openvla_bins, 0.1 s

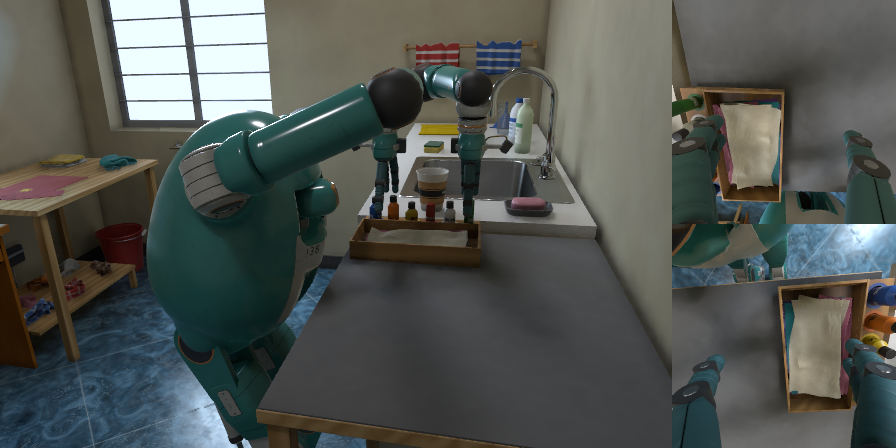R 112 -64 1205, 3 94 34, 27 -34 90, 126, tips 0 -75 145, 12 74 146, -12 74 147. L 290 -56 1154, 4 93 35, -26 35 -90, 126, tips 0 76 146, 12 -74 147, -12 -74 147. Base. Camera 524, -4 -94 -35

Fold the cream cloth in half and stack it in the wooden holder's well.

128 128 122 128 128 128 255 128 128 128 128 128 128 128 128 128 128 129 122 128 128 128 255 128 128 128 128 128 128 128 128 128 128 128 128
